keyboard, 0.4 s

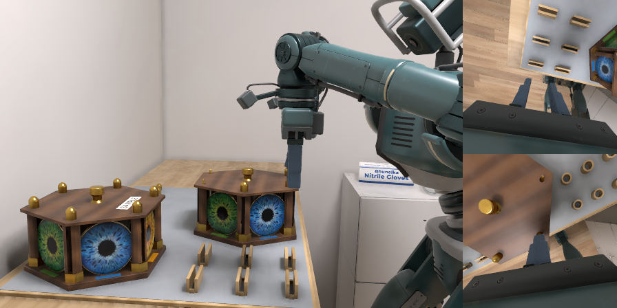R 150 208 1116, -20 98 7, 36 1 93, 0. L 108 166 754, 0 100 0, 9 0 100, 36. Base. Camera 373, 0 17 99, 100 -1 0

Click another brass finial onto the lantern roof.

R> f9
